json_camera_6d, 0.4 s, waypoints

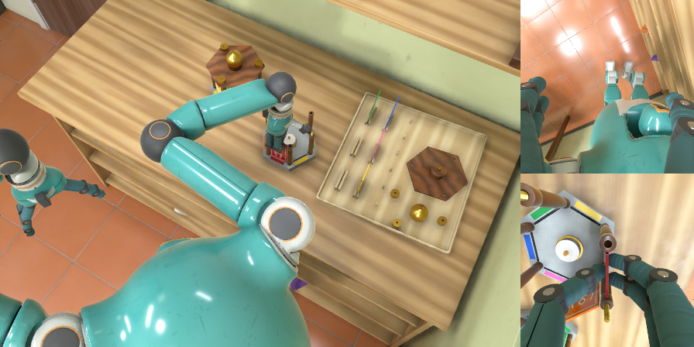R 52 -84 1325, 2 49 87, -44 79 -43, 0, tips 0 -9 145, 12 8 147, -12 7 146. L -392 71 965, 3 45 89, 88 -43 19, 126, tips 0 75 145, 12 -74 147, -12 -74 147. Base. Camera 1257, -3 -45 -89
{"right": {"position": [0.052, -0.084, 1.325], "rotation": [0.896, 0.381, -0.229, -0.445, 0.785, -0.431], "gripper": 0.000, "thumb": [0.000, -0.009, 0.145], "index": [0.012, 0.008, 0.147], "middle": [-0.012, 0.007, 0.146]}, "left": {"position": [-0.392, 0.071, 0.965], "rotation": [-0.470, -0.782, 0.409, 0.882, -0.432, 0.186], "gripper": 0.126, "thumb": [0.000, 0.075, 0.145], "index": [0.012, -0.074, 0.147], "middle": [-0.012, -0.074, 0.147]}, "base": [0.000, 0.000, 0.000]}

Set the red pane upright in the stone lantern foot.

{"right": {"position": [0.052, -0.084, 1.326], "rotation": [0.896, 0.380, -0.229, -0.443, 0.786, -0.431], "gripper": 0.012, "thumb": [0.000, -0.017, 0.145], "index": [0.012, 0.015, 0.146], "middle": [-0.012, 0.014, 0.146]}, "left": {"position": [-0.391, 0.071, 0.966], "rotation": [-0.469, -0.781, 0.412, 0.883, -0.433, 0.185], "gripper": 0.126, "thumb": [0.000, 0.075, 0.145], "index": [0.012, -0.074, 0.147], "middle": [-0.012, -0.074, 0.147]}, "base": [0.000, 0.000, 0.000]}
